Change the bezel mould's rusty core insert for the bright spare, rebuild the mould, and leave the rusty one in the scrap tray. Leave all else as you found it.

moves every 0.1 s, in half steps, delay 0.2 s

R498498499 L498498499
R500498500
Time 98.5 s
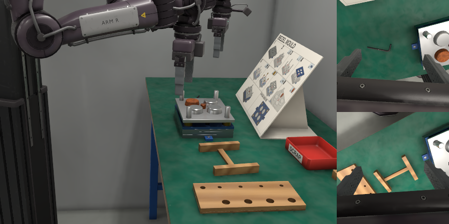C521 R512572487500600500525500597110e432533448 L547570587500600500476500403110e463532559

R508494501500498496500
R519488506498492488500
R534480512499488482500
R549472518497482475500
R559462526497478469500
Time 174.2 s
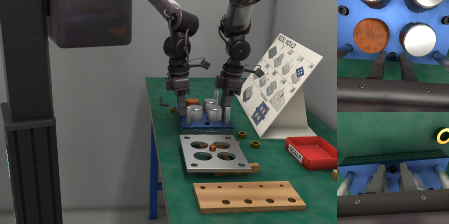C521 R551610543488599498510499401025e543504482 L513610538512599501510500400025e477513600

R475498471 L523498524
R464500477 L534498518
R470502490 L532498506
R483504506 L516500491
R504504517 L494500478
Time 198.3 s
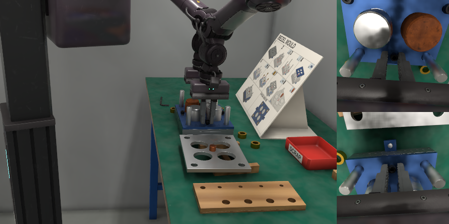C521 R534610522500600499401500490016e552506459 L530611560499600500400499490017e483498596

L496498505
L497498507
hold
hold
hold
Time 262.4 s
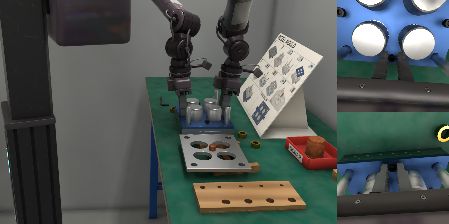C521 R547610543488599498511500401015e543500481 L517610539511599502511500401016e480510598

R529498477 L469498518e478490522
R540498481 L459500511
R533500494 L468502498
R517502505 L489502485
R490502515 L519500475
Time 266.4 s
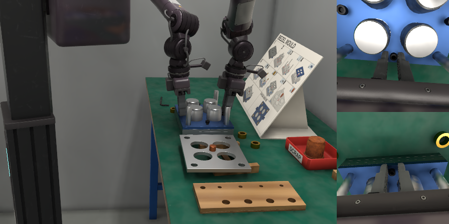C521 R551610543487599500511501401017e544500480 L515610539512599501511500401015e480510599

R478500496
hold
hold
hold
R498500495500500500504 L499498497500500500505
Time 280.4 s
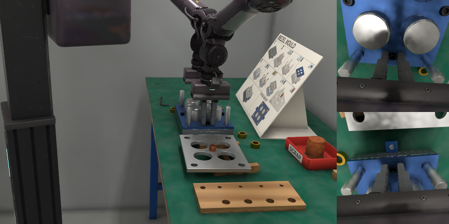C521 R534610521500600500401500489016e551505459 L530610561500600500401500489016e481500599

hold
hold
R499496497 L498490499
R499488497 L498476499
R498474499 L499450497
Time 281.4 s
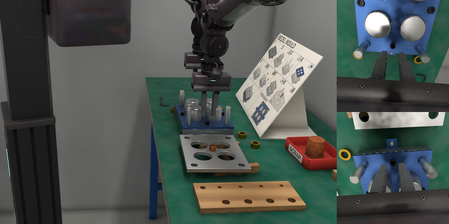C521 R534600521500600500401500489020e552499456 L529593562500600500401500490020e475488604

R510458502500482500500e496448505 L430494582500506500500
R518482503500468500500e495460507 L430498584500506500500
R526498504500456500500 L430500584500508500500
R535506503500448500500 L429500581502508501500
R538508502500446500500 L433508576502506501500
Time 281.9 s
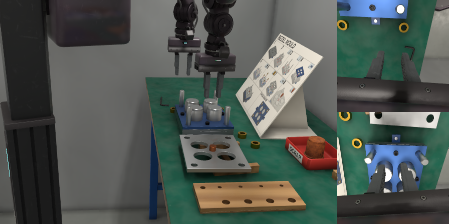C521 R537589522500600500404500470030e552488456 L512588583500600500400500496030e450486616

R536508502500448500500 L439526571500506500500e426530513
R530508501500454500500 L454550550e456542508
R523506503500462500500e500504506 L478572523502502501500e496546505
R517504500502472501500e500508506 L494572504
R514504497500484500500 L499552497
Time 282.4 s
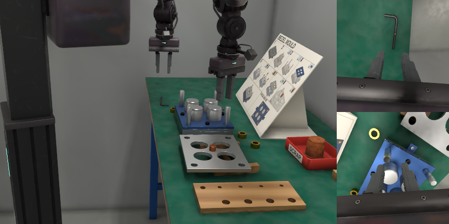C521 R547591523500600499428500430030e551487458 L497596602500600500400500501030e434494619

R506500496500492500500 L501526496
R499498497 L497510497
hold
hold
hold
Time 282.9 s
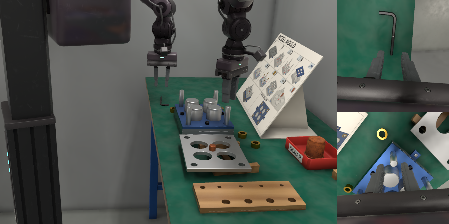C521 R549592523500600499437499422030e551487458 L497607602500600500400500502030e437497619

hold
hold
L501496496
R500500496
hold
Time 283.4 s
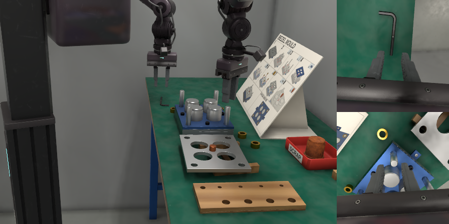C521 R549592523500600499437499423030e551487458 L497606602500600500400500501030e437497619

hold
hold
L501508498
L500518500
L500534500500502500500e516520498
L500544500500502500486e514534497
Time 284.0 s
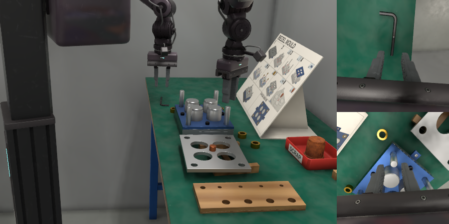C521 R549592523500600499437499423030e551487458 L497608602500600500400500502030e438498619

L498542499
L499534497
L501526498
L499518497
L499510497
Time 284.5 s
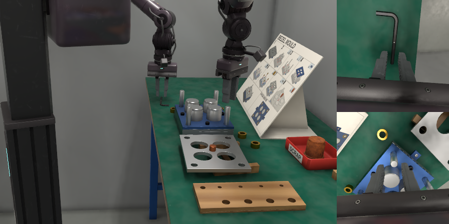C521 R549592523500600499437499423030e551487458 L497618602500600500400500503016e441504619

hold
hold
L498498499500500500484
hold
hold
hold
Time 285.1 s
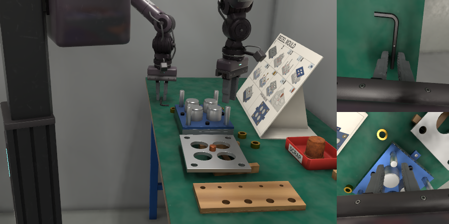C521 R549592523500600499437499423030e551487458 L497621602500600500400500502016e441504618

hold
hold
hold
R498496499504494501495 L501484498
R497492501506488502500 L502468494
R499486502510478506500 L507446483497488497500
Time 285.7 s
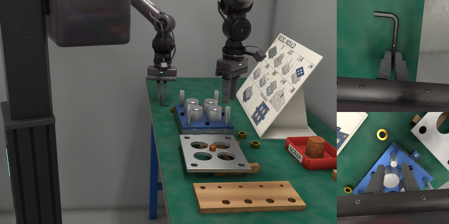C521 R549592523499600500438500422030e551487457 L497620602500600500400500502006e441504618

R500482506514466512500 L514428471494472493500
R501474509519452516500 L524416456490456487500
R500468511523442518500 L535416441485446483500e475478503
R499464513529432520500 L542426428481442484500e487486501
R500464515534424522500e500486485 L547438422479444483500e496496500
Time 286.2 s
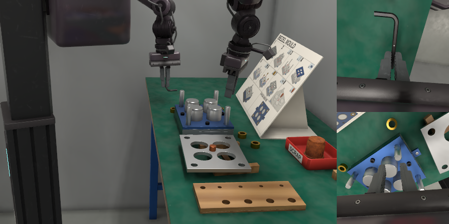C521 R549586526486598512470507405025e552485450 L503601593510599494404508472006e433499620

R500466515541422521500e499492491 L552456413475450481500e506504502
R500468517546424519500e500496494 L557472406474456479500
R500474515552428516500 L557484402473464481500
R501478513555430513500 L557492402473468481500
R500484511554438511500 L558496403474468479500
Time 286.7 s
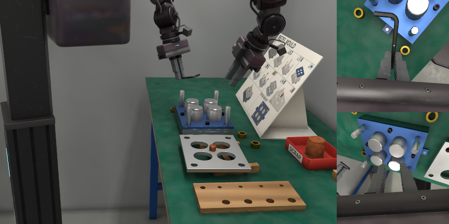C521 R550578531455585528533545417025e552483447 L517590569532593481428511431006e435500619

R500486511548448510500 L558496405474468479500e544528492
R499488508539458509500 L554496409475472481500
R498490506532468506500 L547496420479476483500
R497494501520480504500 L532496442486482488500
R496496500512488503500 L519496464490488492500
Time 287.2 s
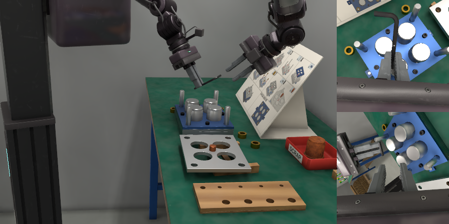C521 R550574534434567533557574464025e552487450 L532589545553580472451502413006e446509617

R498498499506494500500 L509498484
L500500496499498497500
hold
L498500499
hold
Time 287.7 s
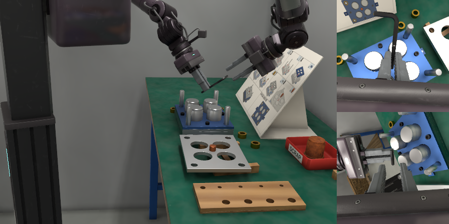C521 R550574534431565533558576472025e552488452 L535589540558576472456500410006e448512616

hold
R496498499
L496500499
hold
R498498499
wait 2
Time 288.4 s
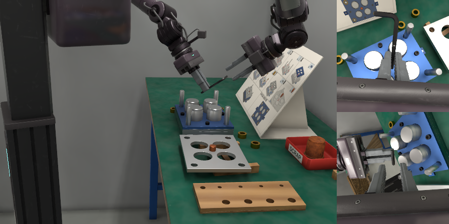C521 R550574534431565533558576472025e552488452 L534589540558576472456500410006e448512616

R488508502500500500491
R479518504
R468526509
R465530512
R470528511
R477520508
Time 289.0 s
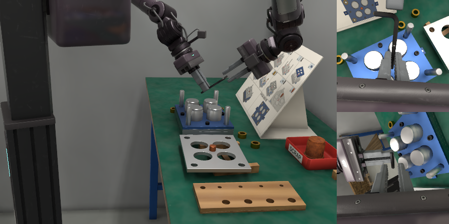C521 R545578536431565533558576472016e553491453 L534589540558576472456500410006e448512616

R486510503
hold
hold
R499498497500500500484
hold
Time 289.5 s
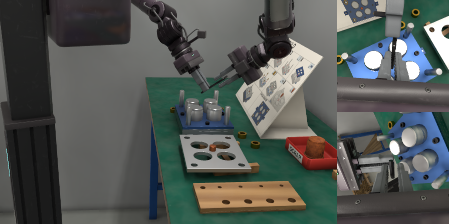C521 R542582538431565533558576472016e553493454 L534589540558576472456500410006e448512616

hold
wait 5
L498498499500500500519
hold
hold
hold
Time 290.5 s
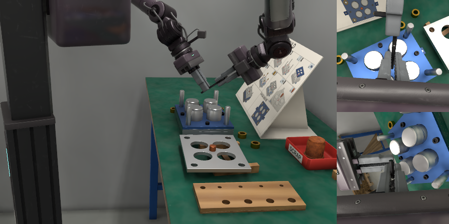C521 R542582538431564533558576472006e553493454 L534589540558576472456500410006e448512616

hold
hold
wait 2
L496494500
L488486502
L478474513
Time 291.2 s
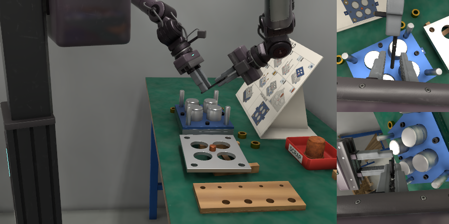C521 R542582538431565533558576472006e553493454 L534589540558576472456500410025e447511616

L464462531
R497498497499502497500 L456468551
R496496494495506496500 L457486575e413472508
R495494491488514491500 L462500590
R493492486481522484500 L465506592
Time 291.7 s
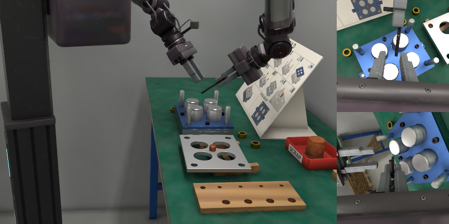C521 R541582538432566533559575470006e553492453 L526582549558576472456500410025e430505619

R493490480473528476500 L467506588
R491486475469532475500 L469504582
R490484472467534474500 L474504565
R491484473466536471500 L483504543
R491484473466536471500 L490502520
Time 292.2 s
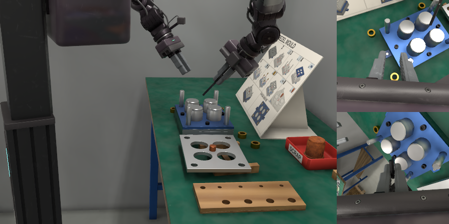C521 R540580533454583530559554441006e552482445 L518584574558576472456500410025e410502617

R490484470465534473500
R491490468465534473500e483460543 L498498499
R490498470468536472500 L499498497
R490520472474532474500
R490548477483522483500
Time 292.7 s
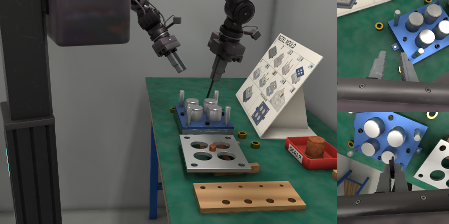C521 R537577526485598511543516411006e548472453 L516584578558576472456500410025e408502617

R492556482490514487500
R496540488497510492500
R498522495
R497508497500502500500
hold
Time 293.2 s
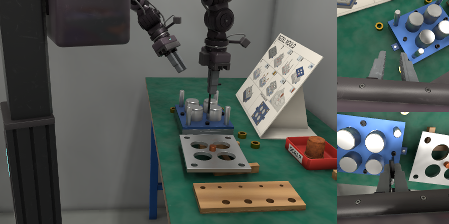C521 R536587522499600500528500404006e548477460 L516584578558576472456500410025e408502617

hold
hold
R497512497
R498524495500502500500
R498522495
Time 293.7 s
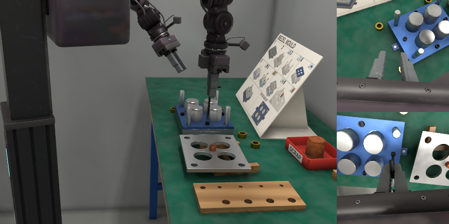C521 R535588522499600500528500404006e549478461 L516584578558576472456500410025e408502617

R499514497
R499510497
R499508497
R499508497
R499508497
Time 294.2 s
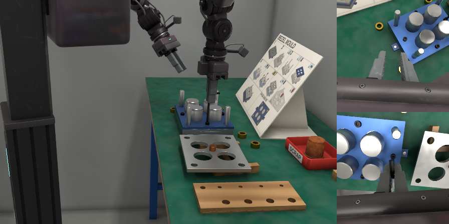C521 R535593522499600500527500404006e549481462 L516584578558576472456500410025e408502617

hold
hold
R499502497500526500500e502506501
R498502495500552500500
R498502495501560498500
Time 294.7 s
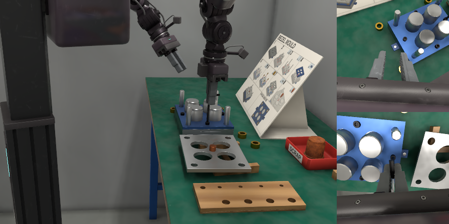C521 R535594522499600500519500402006e549481462 L516584578558576472456500410025e409501617

R498502495500556500500
R498502495500536500500
hold
R499502497
hold
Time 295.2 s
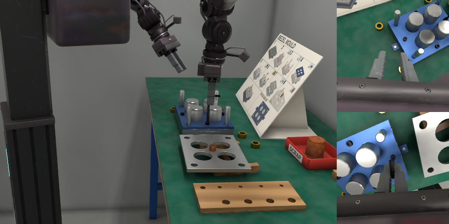C521 R535594521500600500482500402006e550485460 L516584578558576472456500410025e409501617

R499502497500510500500
R497502497500548500500e503514497
R498502495500582500500
R498502495502562501500
R497502497502526501500
